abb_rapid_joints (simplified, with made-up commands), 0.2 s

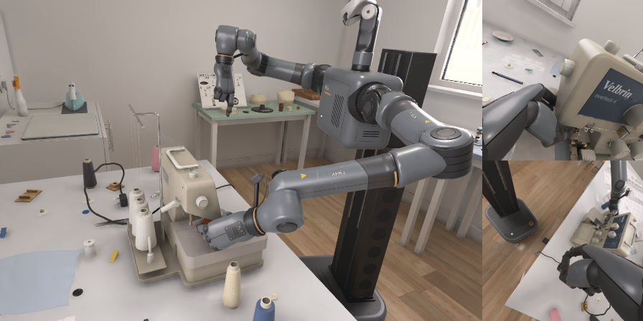R joints 83 52 -53 108 97 -101 -30, 520 -90 1073, 22 -52 -83, -16 82 -55, 0, tips 35 77 95, 30 110 121, 6 40 65, -13 38 60. L joints 0 86 -19 103 113 -17 46, 577 397 860, 31 -81 -50, -85 -47 23, 6, tips 18 -30 123, 25 -60 125, 6 -45 64, -14 -43 57. Torso joints 592. Base. Camera 604 1052 1312, -14 -91 -38, -99 12 6
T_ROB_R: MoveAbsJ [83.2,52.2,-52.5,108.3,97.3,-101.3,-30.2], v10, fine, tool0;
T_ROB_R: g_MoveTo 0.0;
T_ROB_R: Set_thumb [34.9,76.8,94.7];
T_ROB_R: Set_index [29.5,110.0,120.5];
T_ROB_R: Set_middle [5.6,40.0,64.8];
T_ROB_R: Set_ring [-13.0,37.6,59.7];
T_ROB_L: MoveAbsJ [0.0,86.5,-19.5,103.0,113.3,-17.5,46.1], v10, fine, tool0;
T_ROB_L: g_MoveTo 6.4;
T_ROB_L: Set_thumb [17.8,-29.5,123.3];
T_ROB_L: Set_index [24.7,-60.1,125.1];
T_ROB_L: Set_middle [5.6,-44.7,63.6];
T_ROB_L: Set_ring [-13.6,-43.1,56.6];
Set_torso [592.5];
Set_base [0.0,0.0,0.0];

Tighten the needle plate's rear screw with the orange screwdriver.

T_ROB_R: MoveAbsJ [83.2,52.1,-52.6,108.3,97.3,-101.3,-30.2], v10, fine, tool0;
T_ROB_R: Set_thumb [34.9,76.7,94.3];
T_ROB_R: Set_index [29.4,109.6,120.6];
T_ROB_R: Set_middle [5.6,40.0,64.7];
T_ROB_R: Set_ring [-12.8,37.7,59.6];
T_ROB_L: MoveAbsJ [-0.3,86.9,-18.7,102.9,114.0,-18.5,45.5], v20, fine, tool0;
T_ROB_L: g_MoveTo 0.0;
T_ROB_L: Set_thumb [21.1,-53.5,115.3];
T_ROB_L: Set_index [22.6,-36.6,114.9];
T_ROB_L: Set_ring [-13.5,-43.2,56.6];
